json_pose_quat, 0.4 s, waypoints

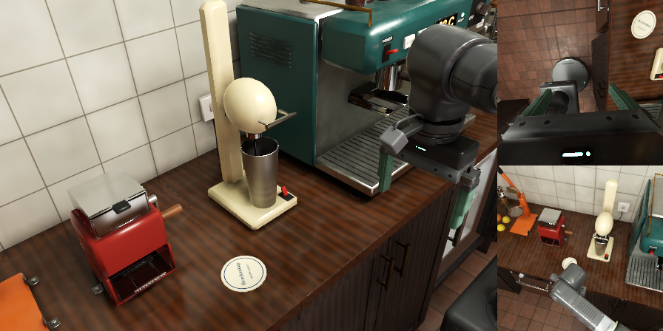R 305 -170 301, 0 0 -100, 0 -100 0, 110. Camera 790 54 718, -49 -66 -57, -77 64 -8
{"arm": {"position": [0.305, -0.170, 0.301], "rotation": [0.000, -1.000, 0.000, 0.000], "gripper": 0.110}}

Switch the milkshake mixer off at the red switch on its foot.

{"arm": {"position": [0.307, -0.191, 0.289], "rotation": [-0.018, -0.999, 0.031, -0.025]}}
